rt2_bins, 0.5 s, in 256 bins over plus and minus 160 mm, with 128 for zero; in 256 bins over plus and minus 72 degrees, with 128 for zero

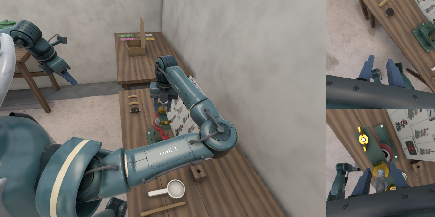R 428 -324 285, 0 2 -100, 18 -98 -2, 42. L 404 63 377, 31 -15 -94, -44 -90 0, 30. Base. Camera -79 -402 749, 74 11 -67, 19 -98 5

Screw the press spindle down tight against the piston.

0 128 128 128 127 126 235 157 128 128 128 128 128 128 186 128 128 128
